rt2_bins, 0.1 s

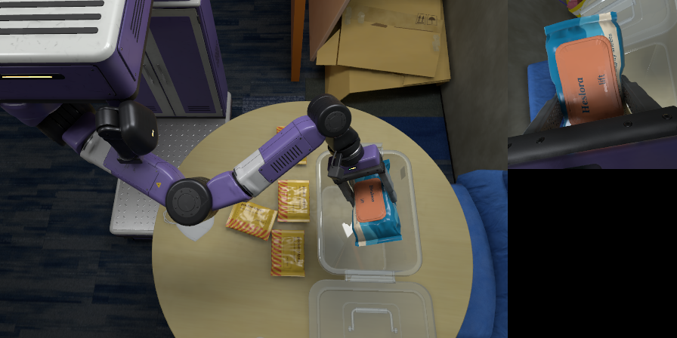R 470 737 276, 44 47 -76, 9 -87 -49, 79. Camera 773 517 1209, -38 -7 -92, -3 100 -6

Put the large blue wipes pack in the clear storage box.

0 128 127 113 113 131 128 79
